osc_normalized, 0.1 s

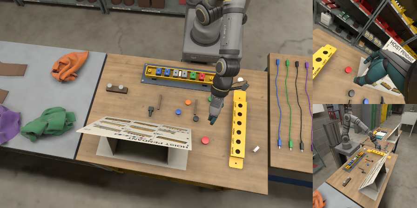R 516 65 188, 4 9 -100, 95 -31 0, 33, tips 12 8 105, 13 70 105, 5 37 62. Base. Camera 831 -60 1035, -37 -12 -92, -16 98 -7

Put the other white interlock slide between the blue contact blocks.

[0.036, 0.114, -0.122, -0.009, 0.006, -0.050, 0.19, 0.000, 0.000, 0.000, 0.000, 0.000, 0.000, 0.000, 0.000, 0.000, 0.000, 0.000, 0.000]
